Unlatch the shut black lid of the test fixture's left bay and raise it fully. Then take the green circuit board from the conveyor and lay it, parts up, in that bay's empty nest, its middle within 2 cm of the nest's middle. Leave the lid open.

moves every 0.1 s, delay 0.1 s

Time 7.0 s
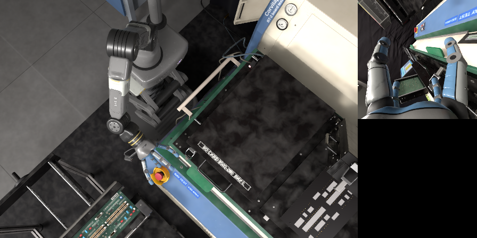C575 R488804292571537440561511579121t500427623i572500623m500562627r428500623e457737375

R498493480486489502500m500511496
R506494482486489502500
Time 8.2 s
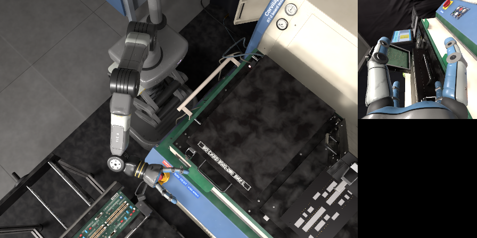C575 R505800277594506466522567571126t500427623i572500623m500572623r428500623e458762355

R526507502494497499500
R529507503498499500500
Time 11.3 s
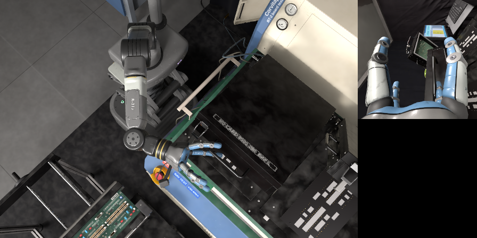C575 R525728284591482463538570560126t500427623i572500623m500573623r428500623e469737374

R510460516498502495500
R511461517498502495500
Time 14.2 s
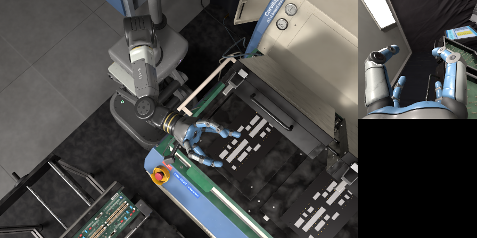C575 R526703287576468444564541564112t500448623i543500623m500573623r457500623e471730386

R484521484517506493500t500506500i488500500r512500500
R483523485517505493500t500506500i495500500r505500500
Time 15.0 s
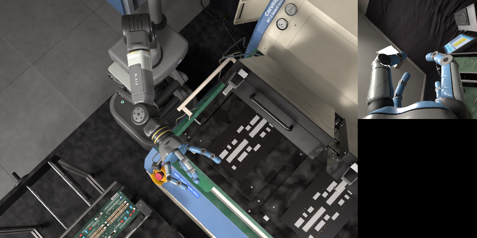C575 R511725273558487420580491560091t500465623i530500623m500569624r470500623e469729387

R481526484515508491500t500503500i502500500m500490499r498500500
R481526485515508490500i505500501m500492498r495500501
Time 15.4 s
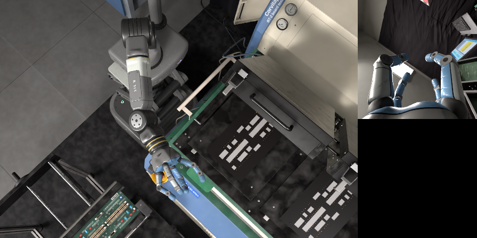C575 R503738266548498412583467546076t500468623i531500623m500557623r469500623e469731384

R480528489514509490500m500488500
R480528491513509490500m500488500
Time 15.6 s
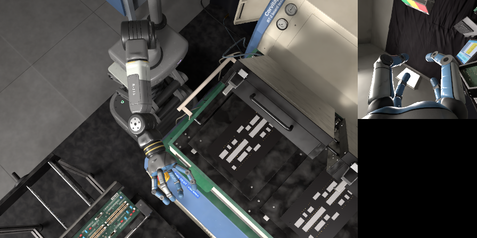C575 R499745263542504409583456536069t500468623i532500623m500550623r468500623e469731383

R479530491513510490500m500488500
R477534488513511493500m500488500
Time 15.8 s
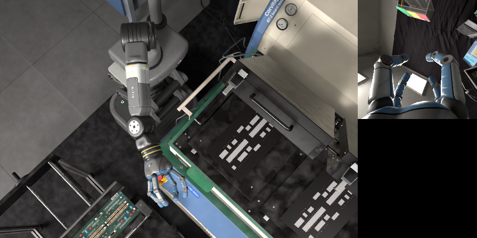C575 R494752261536511407581447525062t500468623i532500623m500543623r468500623e469732381

R475538484512511497500m500488500
R473541483511511501500t500509498i488500497m500490498r512500497
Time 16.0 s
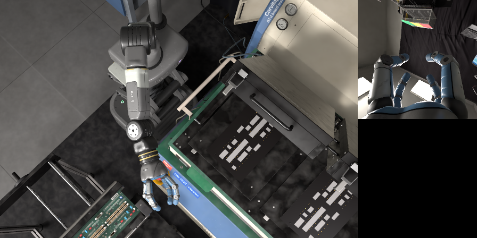C575 R489760257528518406581443513055t500468623i532500623m500536623r468500623e468734378

R473542484511511503500t500500501i500500501m500496500r500500501
R472542486510511504500t500498501i502500501r498500501
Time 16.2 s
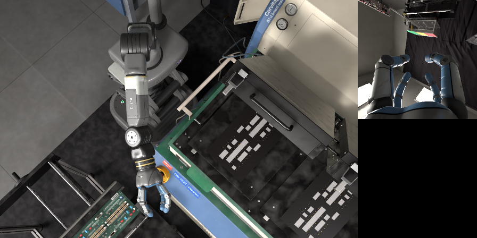C575 R483770254520527406583444502046t500473622i526500622m500532622r474500622e468737374

R471543488510511504500m500500501
R471543491510511504500t500498500
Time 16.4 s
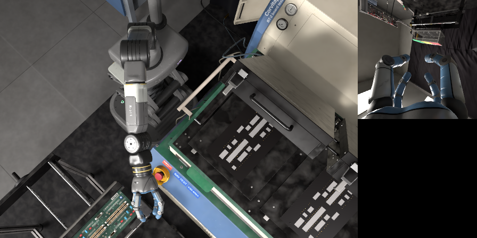C575 R476780251511535407585447491050t500469624i531500623m500532623r470500623e467741370

R471543494511511505500
R471543496511511504500
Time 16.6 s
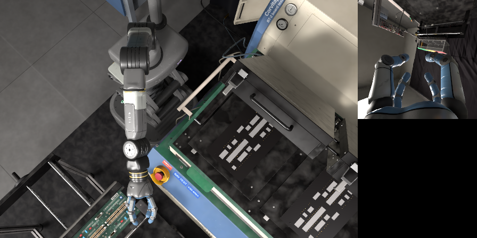C575 R470791249502542409585452480050t500468623i531500623m500532623r469500623e467745366

R471542498511510504500
R471543500511510504500
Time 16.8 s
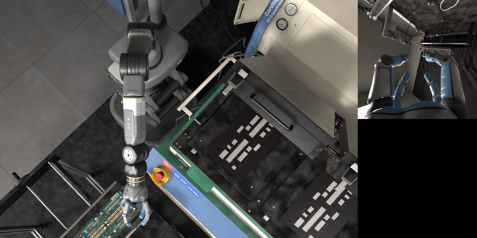C575 R463800248494549413585456469050t500468623i531500623m500532623r469500623e466749363

R471543503511511504500
R471543505510512503500
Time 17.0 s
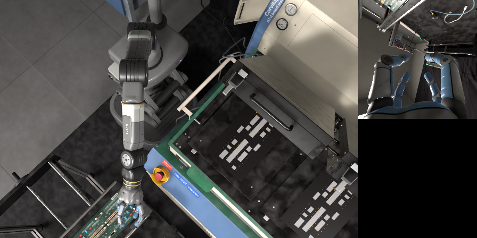C575 R459808249488555417583460462050t500468623i531500623m500532623r469500623e466751361

R472541506509513501500
R477534505506514496500
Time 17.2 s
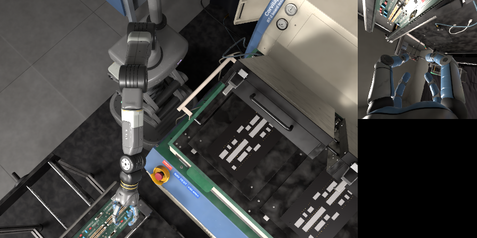C575 R451820250478562425579466449050t500468623i531500623m500532623r469500623e464758356

R482525503502515492500
R486521502500516490500
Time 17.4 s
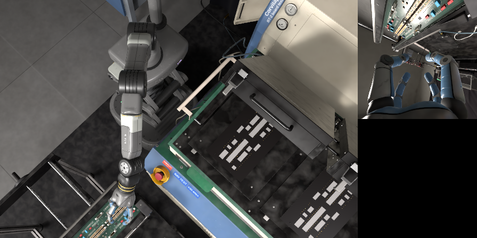C575 R446826251473565429570463440050t500468623i531500623m500532623r469500623e464762354

R487521503499517489500
R487521504499517490500
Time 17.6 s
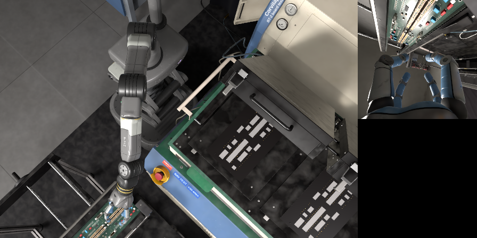C575 R444831251470567432559457431050t500468623i531500623m500532623r469500623e463766353

R487521504499516491500
R489518504499514492500
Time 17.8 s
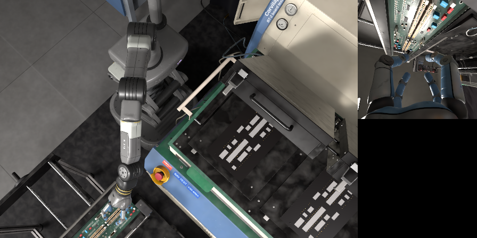C575 R441836252466569436547453425050t500468623i531500623m500532623r469500623e463769351

R491514504499511493500
R495507503500506496500
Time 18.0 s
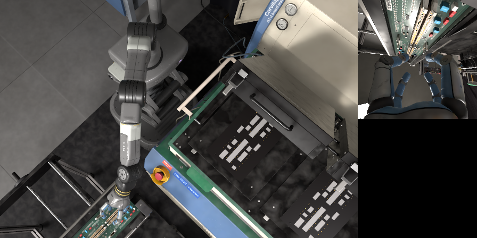C575 R439839252465570438539451422050t500468623i531500623m500532623r469500623e462771351

hold
R500499501
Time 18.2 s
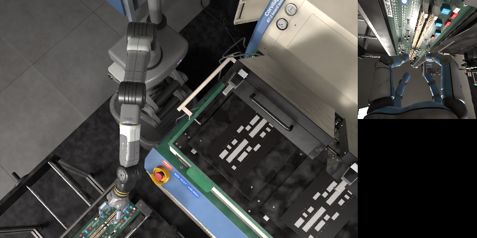C575 R438841253464571439535450421050t500468623i531500623m500532623r469500623e462773350

hold
R500500501
R499506499
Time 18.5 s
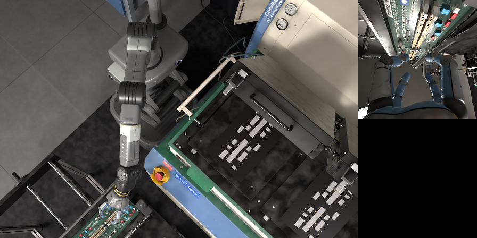C575 R438841253464571439536450421050t500468623i531500623m500532623r469500623e462773350

R499513496
R498517495
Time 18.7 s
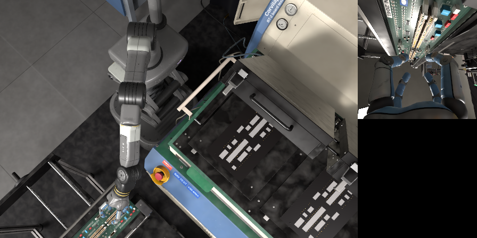C575 R438842253464571439536450421050t500468623i531500623m500532623r469500623e462774350

R499518496
R499516498
